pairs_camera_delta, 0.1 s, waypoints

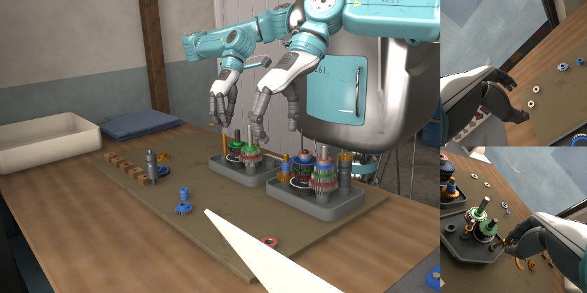R 14 -70 1040, 6 95 32, -62 28 -73, 6, tips 15 35 125, 25 56 126, 7 57 125. L 103 -31 690, 6 94 34, 79 -25 56, 63, tips 15 -8 124, 24 -85 125, 7 -85 125. Base. Camera 1227, -6 -94 -34

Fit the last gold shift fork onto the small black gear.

R: position x=+23 y=-11 z=-23 rotation rx=-1.6 ry=-16.4 rz=-5.7 grip=-6 thumb thumb_x=+3 thumb_y=+18 thumb_z=-6 index index_x=-3 index_y=-10 index_z=-3 middle middle_x=-1 middle_y=-6 middle_z=-3 | L: position x=+0 y=+0 z=+1 grip=+1 thumb thumb_x=+0 thumb_y=+0 thumb_z=+0 index index_x=+0 index_y=+0 index_z=+0 middle middle_x=+0 middle_y=+0 middle_z=+0 | base forward=+0 left=+0 turn_left=+0.0
